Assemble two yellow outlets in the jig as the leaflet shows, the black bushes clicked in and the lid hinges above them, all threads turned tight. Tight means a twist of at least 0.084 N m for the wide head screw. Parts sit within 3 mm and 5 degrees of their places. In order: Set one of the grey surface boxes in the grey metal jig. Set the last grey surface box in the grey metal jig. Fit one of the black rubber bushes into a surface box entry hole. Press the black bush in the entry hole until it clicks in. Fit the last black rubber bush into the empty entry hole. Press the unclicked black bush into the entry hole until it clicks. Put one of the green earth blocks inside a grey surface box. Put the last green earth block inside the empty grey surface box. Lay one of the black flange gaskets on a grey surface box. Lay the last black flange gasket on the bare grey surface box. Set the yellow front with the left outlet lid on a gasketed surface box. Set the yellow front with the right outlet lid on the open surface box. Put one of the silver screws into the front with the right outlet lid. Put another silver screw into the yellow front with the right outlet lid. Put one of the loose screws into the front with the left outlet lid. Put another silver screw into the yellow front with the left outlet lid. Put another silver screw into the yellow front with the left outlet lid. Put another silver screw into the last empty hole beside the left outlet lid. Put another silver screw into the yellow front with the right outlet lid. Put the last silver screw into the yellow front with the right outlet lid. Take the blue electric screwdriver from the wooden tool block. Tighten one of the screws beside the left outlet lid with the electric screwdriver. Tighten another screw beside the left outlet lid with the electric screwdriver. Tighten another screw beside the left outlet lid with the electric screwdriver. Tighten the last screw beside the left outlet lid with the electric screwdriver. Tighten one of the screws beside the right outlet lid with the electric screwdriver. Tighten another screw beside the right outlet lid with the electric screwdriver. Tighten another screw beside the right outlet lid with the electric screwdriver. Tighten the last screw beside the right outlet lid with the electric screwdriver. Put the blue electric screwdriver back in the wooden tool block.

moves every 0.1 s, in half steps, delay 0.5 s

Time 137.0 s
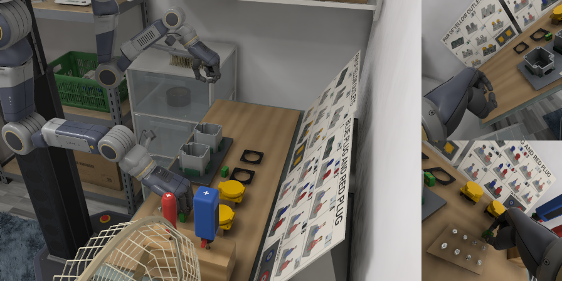C534 R482676435516599494594483469001t515536624i516561625m506543572r490540563l479539557e377642473 L497645557500600500406500533000t517463606i519444608m507457574r490459566l478461559e412642571

R500454506i501492498m500500497r500501497l500501498
R502432520
R504420534m500500497l500501498
R505416543
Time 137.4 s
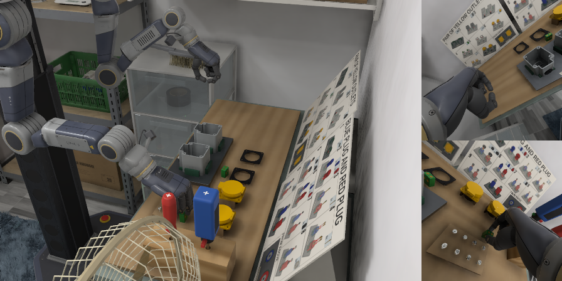C534 R482675435516599494594483469001t515536624i516561625m506544568r490540560l479540554e377642473 L497645557500600500406500533000t517463606i519444608m507457574r490459566l478461559e412642571

R504418547m500501498r499501499l500501499
R508430560
R510446572
R509468585r500502499
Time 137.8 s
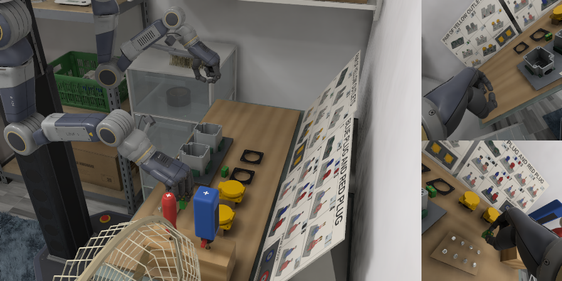C534 R482661439516599494594483469001t515536624i515561625m506544565r490541557l478541552e380642473 L497645557500600500406500533000t517463606i519444608m507457574r490459566l478461559e412642571

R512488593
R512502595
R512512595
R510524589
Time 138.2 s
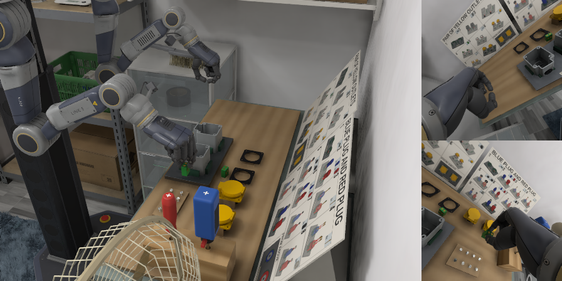C534 R485644454516598494594483469002t515536624i515561625m506545563r490542556l478542551e386642472 L497645557500600500406500533000t517463606i519444608m507457574r490459566l478461559e412642571

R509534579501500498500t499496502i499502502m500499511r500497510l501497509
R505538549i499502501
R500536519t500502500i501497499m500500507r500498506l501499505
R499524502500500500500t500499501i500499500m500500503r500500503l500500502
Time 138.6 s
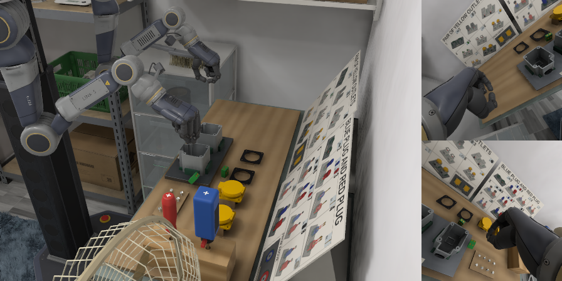C534 R487645473516599494594483469000t516542622i516555624m506545563r490543556l478542551e389642472 L497645557500600500406500533000t517463606i519444608m507457574r490459566l478461559e412642571

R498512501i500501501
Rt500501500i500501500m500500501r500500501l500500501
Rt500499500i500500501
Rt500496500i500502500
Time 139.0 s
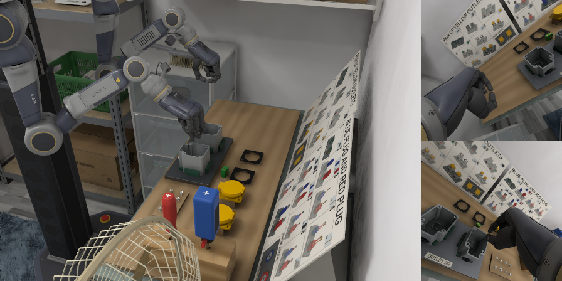C534 R489653484517598494593482469000t515541623i517555624m506544573r490540565l479539559e388642472 L497645557500600500406500533000t517463606i519444608m507457574r490459566l478461559e412642571

R497496484506510498500t500487500i499511500
R496488468513524496500t500481500i499518499
R496486459517532495500t500484500i499516500
R495488457519532492500
R495490456518532490500
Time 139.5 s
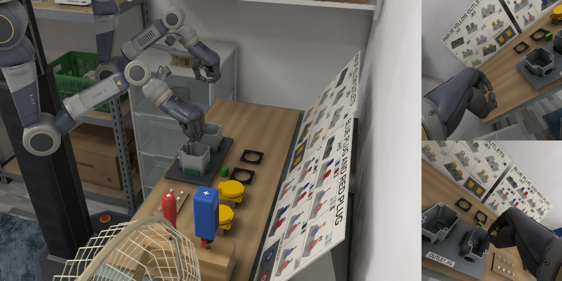C534 R489653485517598494593482469000t515540624i516556626m506543574r490540566l479539560e388642472 L497645557500600500406500533000t517463606i519444608m507457574r490459566l478461559e412642571

R495492456516532491500
R495494457516532491500
R495496457517534488500
R495498457515532487500
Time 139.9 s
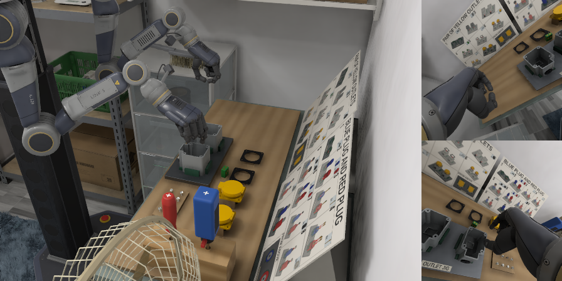C534 R489651478520598501585483451022t515521624i515573625m506544574r490540566l479539560e388642472 L497645557500600500406500533000t517463606i519444608m507457574r490459566l478461559e412642571

R493500458515532487500
R494504460515532487500
R494506460513532488500
R494510460513532488500
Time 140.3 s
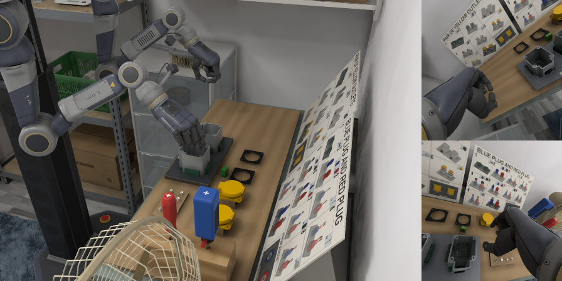C534 R488649469528596508569486429025t515519624i515575625m506544574r490540566l479539560e386642472 L497645557500600500406500533000t517463606i519444608m507457574r490459566l478461559e412642571

R494516460512532486500
R494524460512532484500
R494534460512532484500
R494550460509532483500
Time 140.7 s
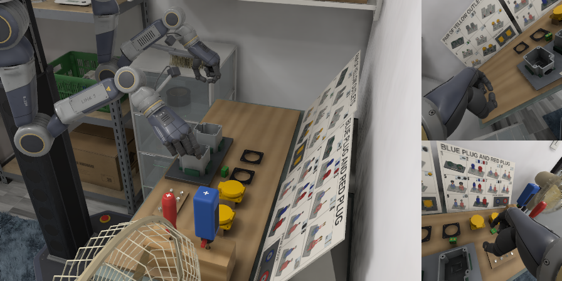C534 R488649458541590510545489411025t515519624i515575625m506544574r490540566l479539560e384642471 L497645557500600500406500533000t517463606i519444608m507457574r490459566l478461559e412642571

R494564460509532483500
R495574464507532483500
R498576467505530484500
R506562477503520489500
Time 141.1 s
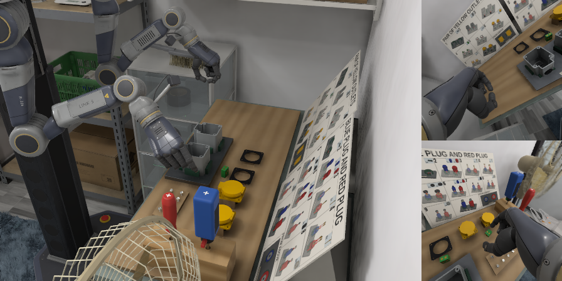C534 R487653449554584507521495402025t515519624i515575625m506544574r490540566l479539560e380642471 L497645557500600500406500533000t517463606i519444608m507457574r490459566l478461559e412642571

R513542488502510493500
R513522496
R508512500
hold
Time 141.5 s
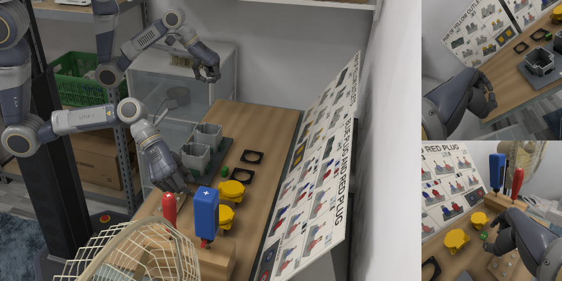C534 R487667441564577499500499400025t515519624i515575625m506544574r490540566l479539560e377642471 L497645557500600500406500533000t517463606i519444608m507457574r490459566l478461559e412642571

hold
hold
R506510500
R515518502
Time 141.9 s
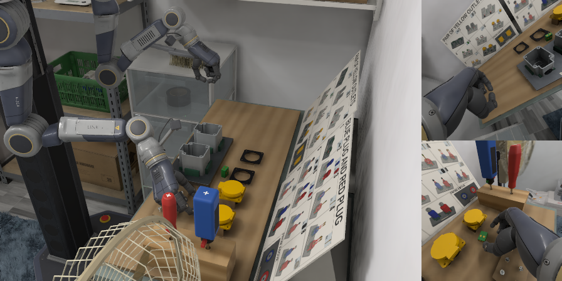C534 R490675439567574495493500400025t515519624i515575625m506544574r490540566l479539560e379642471 L497645557500600500406500533000t517463606i519444608m507457574r490459566l478461559e412642571

R517520501
R515518502
R513516500
R510514499
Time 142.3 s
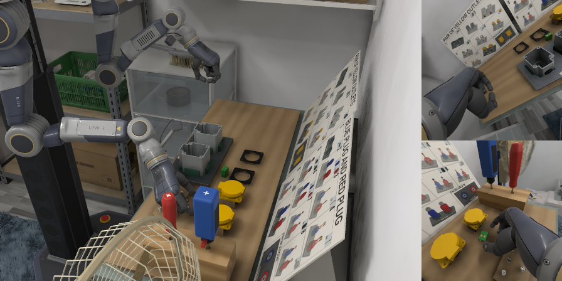C534 R491675439567574495493500400025t515519624i515575625m506544574r490540566l479539560e380642471 L497645557500600500406500533000t517463606i519444608m507457574r490459566l478461559e412642571

R504510499
hold
hold
Rt499500500
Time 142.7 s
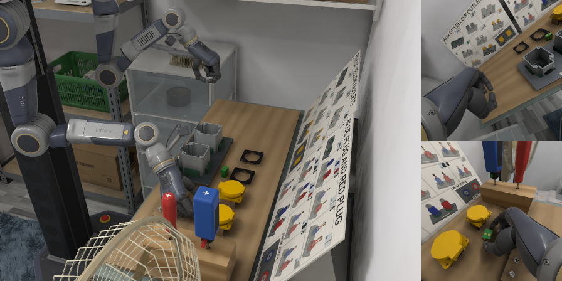C534 R495679439567574495493500400025t515519624i515575625m506544574r490540566l479539560e384642472 L497645557500600500406500533000t517463606i519444608m507457574r490459566l478461559e412642571

Rt499509500i499492500
Rt499512500i500488500
Rt499512500i500488500
Rt499505500
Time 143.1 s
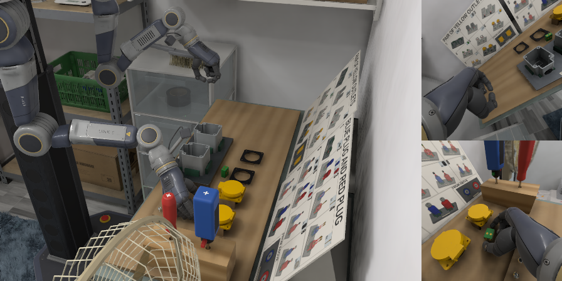C534 R495680439567574495493500400025t516519624i515575625m506544574r490540566l479539560e385642472 L497645557500600500406500533000t517463606i519444608m507457574r490459566l478461559e412642571

Rt500503498i501495498m500500499r500500499l500500499
Rt500507497i501491497m500500497r500500497l501500497
Ri501492497
R499504502t500510498i501491498m500500497r500500497l501501497
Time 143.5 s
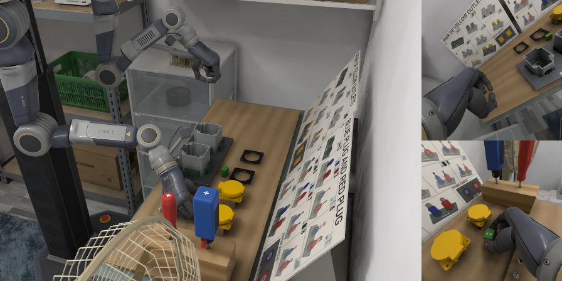C534 R495680439567574495493500400013t516527625i515567626m506544574r490540566l479539560e385642472 L497645557500600500406500533000t517463606i519444608m507457574r490459566l478461559e412642571

Rm500500497r500500497l501501497
hold
Rt500508498m500500497r500500497l500500498
hold
Rm500500497r500501497l500500498
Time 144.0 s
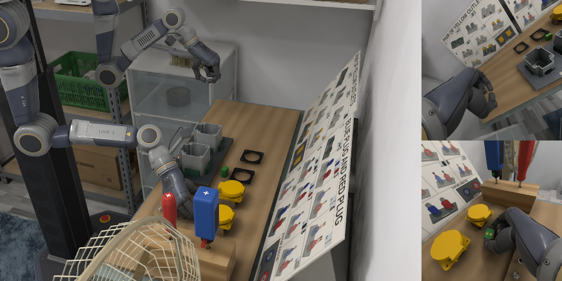C534 R496680439567574495493500400013t516527624i516566625m506544571r490540563l479539557e385642472 L497645557500600500406500533000t517463606i519444608m507457574r490459566l478461559e412642571

hold
R494498502m500500497l500501498
R484486503
R473472502t500506499i500494499m500501498r499501499l500501499
R468466504t500504499i500496499m500501501r499501500l500501501
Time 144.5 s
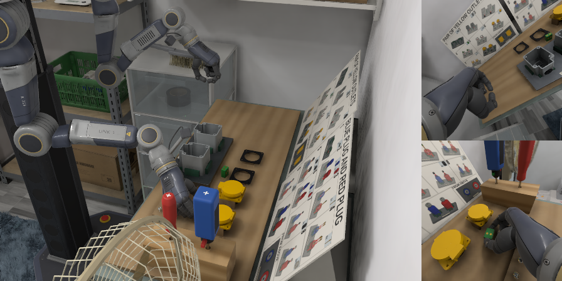C534 R495680439567574495493500400012t516528624i516566625m507544567r490540559l479540553e385642472 L497645557500600500406500533000t517463606i519444608m507457574r490459566l478461559e412642571

R476462516500494500500m500500502r500501502l500500502
R502456539500482500500m500500503
R523452562500470500500m500500503r500500502l501499502
R534448575500464500500
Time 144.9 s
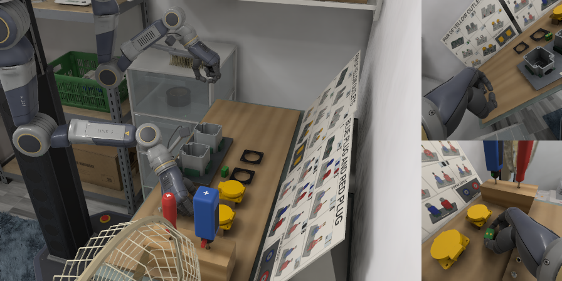C534 R493678439567574495493500400012t516527624i515566626m507544564r490541557l478541551e381642471 L497646557500600500406500533000t517463606i519444608m507457574r490459566l478461559e412642571

R537450579500464500500
R537458579500464500500
R537468581500462500500
R537476581499462498500
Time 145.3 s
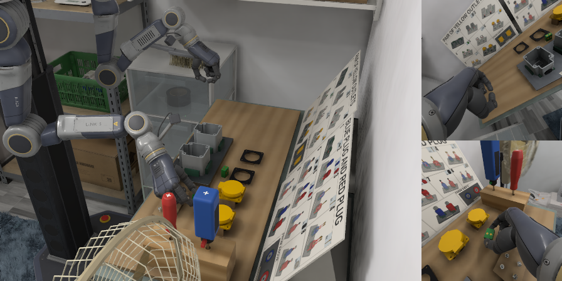C534 R491668445567574502502500400013t515527624i515567625m507544566r490542559l478541553e378642471 L497645557500600500406500533000t517463606i519444608m507457574r490459566l478461559e412642571

R537486579499462498500
R537494579500462500500
R537498579500462500500
R537500579502462499500
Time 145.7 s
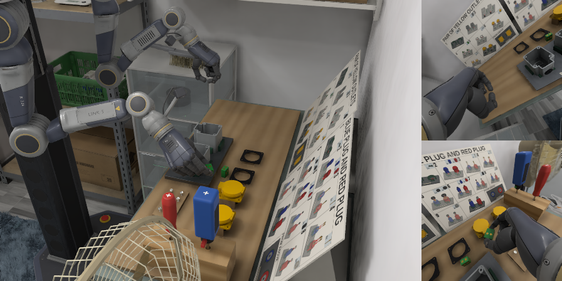C534 R499658463563575520530500405013t515527624i515567625m507544567r490542560l479540554e384642471 L497645557500600500406500533000t517463606i519444608m507457574r490459566l478461559e412642571

R537502579502464499500t500505499i501494499
R537502579500464500500t500506499i501493498
R537504581500462500500t500507499i501492498m500500499r500500499l500500499
R539510578500462500500t500508499i501492498m500500498l500501499
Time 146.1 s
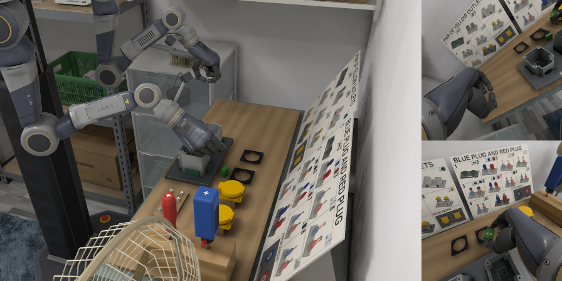C534 R508655482555575537556500417013t515527624i515567625m507544567r490542560l479540554e391642472 L497645557500600500406500533000t517463606i519444608m507457574r490459566l478461559e412642571

R539518578502464499500t501510498i501492498m500500497r500501498l500501498
R537526581502464499500r500501498
R537538581500462500500t501509498m500501498r500501498l500501498
R539550580499462498500i501491498
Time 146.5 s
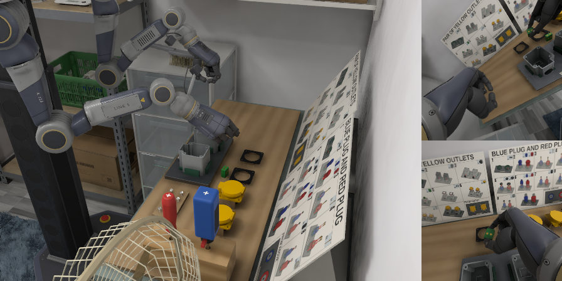C534 R516655501542575551577500437013t515527624i515566625m507544567r490542560l479540554e401640474 L497645557500600500406500533000t517463606i519444608m507457574r490459566l478461559e412642571

R537556579499464498500
R532556572500468500500
R528552558502474499500
R517546536502484499500
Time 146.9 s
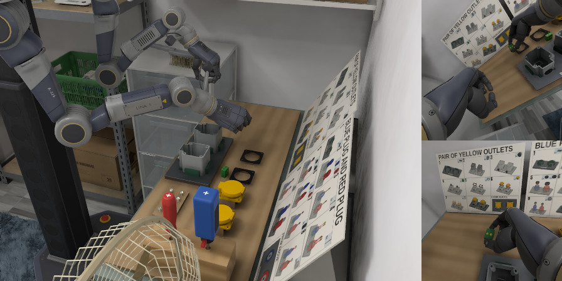C534 R525660519525575561592500461013t515527624i515566625m507544564r490543558l478541552e414636476 L497645557500600500406500533000t517463606i519444608m507457574r490459566l478461559e412642571

R507540515500492500500
R501536504
R498528501t501506499i501494499
R498518501t500504499i500496499m500499501r500500501l501499501
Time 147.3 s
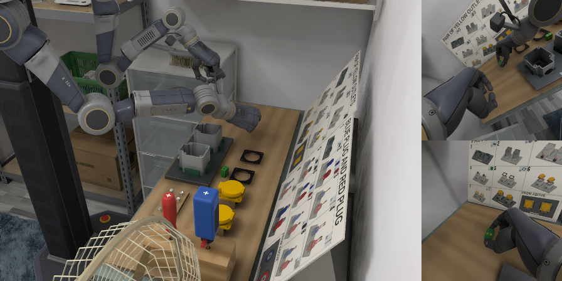C534 R533673538507575566599500489013t515527624i515566625m507545563r490543557l478542551e430626479 L497646557500600500406500533000t517463606i519444608m507457574r490459566l478461559e412642571

Rm500499503r500499502l501499502
R498508499t499506499i500495499
Rt499507499i501494499
Rt500504499i501497499
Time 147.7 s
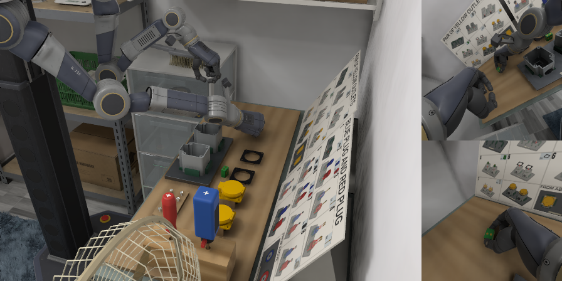C534 R534680540505575566600500493013t515527624i515566625m507545563r490543557l478542551e435621483 L497645557500600500406500533000t517463606i519444608m507457574r490459566l478461559e412642571

Rt500501500i500499500m500500499r500500499
Rt500499500i500501500l500500499
Rt499497500i499503500
Rt499496500i499505500
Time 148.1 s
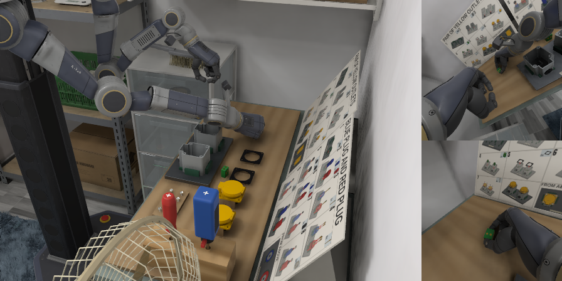C534 R534680540505574567600500493013t516527625i515566625m507544566r490542559l479541553e435620483 L497645557500600500406500533000t517463606i519444608m507457574r490459566l478461559e412642571

Rt499494500i499508500m500500501r500500501l500500501
Rt499492499i500510500m500499505r500500502
Rt498492499i500510500m500500506r500497504l501497503
Rt498494500i500508501m499500506r500497504l501498505
Rt498496500i500506500m499500504r500498503
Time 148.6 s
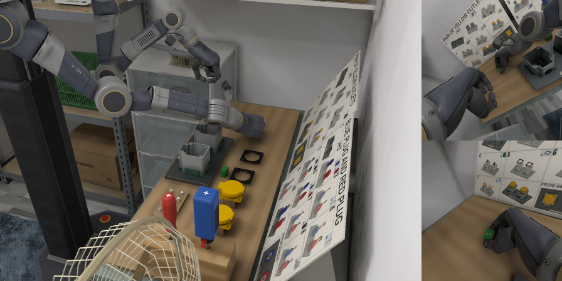C534 R534680540505574567600500493015t517525625i515567625m507544565r490542558l478541552e435620483 L497645557500600500406500533000t517463606i519444608m507457574r490459566l478461559e412642571

Rt498498500m500500503r500501504l500500504
Rt499505500i500496500m500500501l500500502
Rt499510499i500489499m500500497r500501499l500501498
Rr500500497l501500497
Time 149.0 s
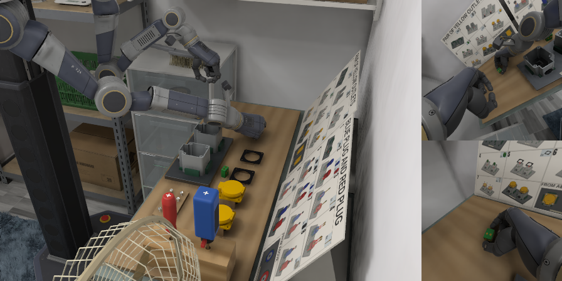C534 R534680540505574567600500493027t516518624i515576625m507544570r490540561l479539555e435620483 L497645557500600500406500533000t517463606i519444608m507457574r490459566l478461559e412642571

Rt499508499i500493499m500500497l501501497
Rt499501500i500499500m500500497r500500497l501501498
Rt499498501i500501501m500500497l500500498
Rt499496501i500502501r500501498l500501498
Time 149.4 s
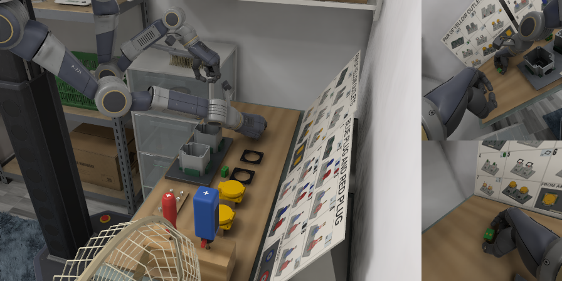C534 R534680540505574567600500493027t516518624i516577625m506544574r490540565l479539559e435620483 L497645557500600500406500533000t517463606i519444608m507457574r490459566l478461559e412642571

Ri500503501r499501500l499500500
Rt499496500m500500501l500500501
Ri499503500m500500502r500500502l500499502
Rt498496500i499503500m500500503r500500502
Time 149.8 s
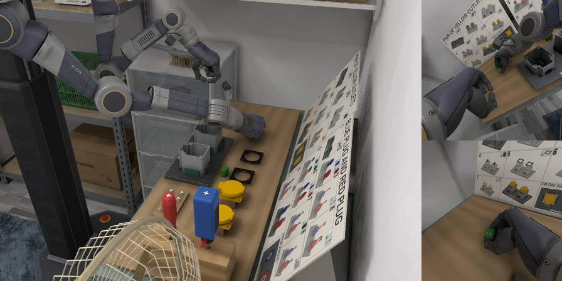C534 R534680540505574567600500493015t516526623i516569624m506544569r490540561l479540555e435620483 L497645557500600500406500533000t517463606i519444608m507457574r490459566l478461559e412642571

Rr500500502l501500502 Lt501500501i500499502
Rt499498501m500500502 Lt501506507i498491509
Rr500500501 Lt500522517i496474517
Rr500500501 Lt501539517i497463515
Lt499537509i499463505
Lt498527500i501477498
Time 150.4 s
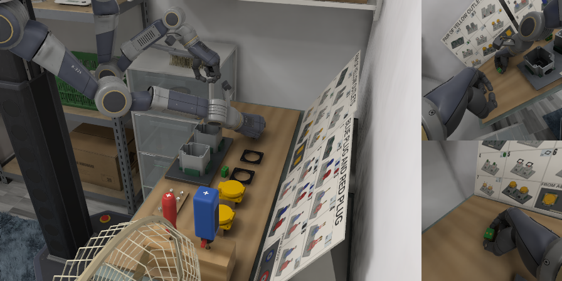C534 R534680540505574567600500493021t516522624i516571625m506543570r490541562l479539556e435620483 L497645557500600500406500533000t517463606i518444608m507457574r490459566l478461559e412642571

Lt497514498
hold
hold
R496488501 L510510493507514496500t500489501i500506501
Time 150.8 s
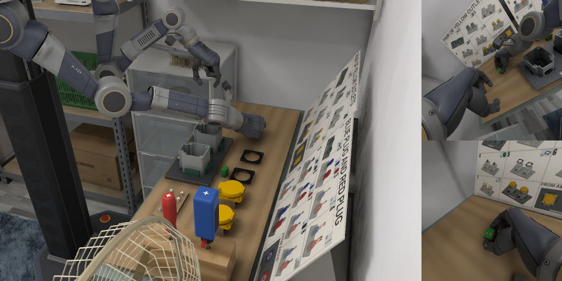C534 R534680540505574567600500493021t516522624i515572625m506543571r490541563l479540557e435620483 L497645557500600500406500533044t518492625i514410627m507457574r490459566l478461559e412642571

R496468499t499498500m500500501 L521516487512526492500t500484501i500511501
R494454495t499497500i500502500m500500502r500500502l500500502 L526518484514530491500t500485501i500512501
R488448487498500501500m500500502 L526520484514532490500t500488500i500513500
R474436470492502500500m500500502 L525520486513532488500t500487500i500513500
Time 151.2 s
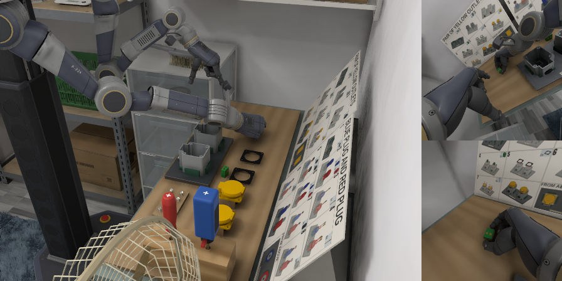C534 R534680540505574567600500493022t516521624i515573625m506543571r490541564l479540557e435620483 L497646557501600501406500534071t515512623i515395624m507457574r490459566l478461559e412642571

R459426454488504502500l500499501e455536476 L525518486513530488500t500487500i500513500
R449424444488504502500 L524518484513530488500t500488500i500513500
R448424441486504502500 L523520487512532486500t500498500i500504500
R448430439484504503500 L525520486510532484500t501483497i501519497m500500498r500500498l501500499
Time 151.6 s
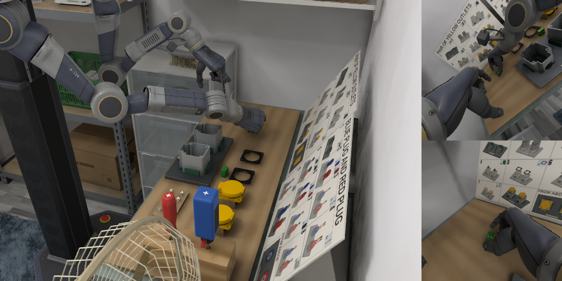C534 R533669538505576565600500493026t515518624i515575625m506543573r490541565l479540559e431625479 L504650554509599511417502555044t515493624i516412625m507457574r490459566l478461559e415642572

R443440436484504503500 L526520488510530484500t500498500i500504500m500500501r500500501l501500500
R439452431484504503500 L526520488510530484500t500501500i499500500r500500501
R435462426482504503500 L524520489510530484500t499504501i499495501l500500501
R430476423481504506500 L523520487510532484500
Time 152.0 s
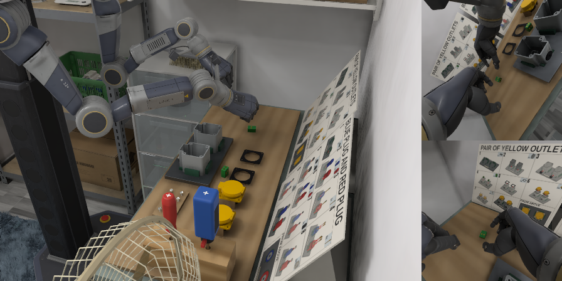C534 R524654527507581558599500489026t515518624i515575625m506543574r490541566l479539560e421632474 L509653551520597516431503572026t515481625i516424625m507457574r490459566l478461559e417642572

R430488423481504506500 L525520486510532484500
R430496421480504504500 L526520488508530485500
R429500419478504505500 L524520490507530483500
R430504421479506506500 L524520490505532484500
